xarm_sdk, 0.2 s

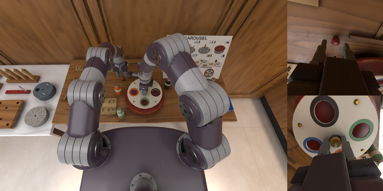R 428 -7 112, 0 0 -100, -98 18 0, 33. L 583 153 58, -1 0 -100, 0 -100 0, 45. Base. Head 0 62. Camera 8 1 840, 47 0 -88, 0 -100 0
right.set_servo_cartesian([428.4, -7.2, 111.6, -179.8, 0.2, -100.3])
right.set_gripper_position(299)
left.set_servo_cartesian([583.4, 152.7, 58.2, -179.9, 0.6, 0.0])
left.set_gripper_position(405)
base.move(0.0, 0.0, 0.0)
head.move(-0.1, 62.0)

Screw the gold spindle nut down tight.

right.set_servo_cartesian([428.5, -7.5, 110.8, -179.8, 0.1, -71.3])
left.set_servo_cartesian([583.2, 152.9, 58.3, -179.9, 0.6, 0.0])
base.move(-0.1, 0.0, 0.0)
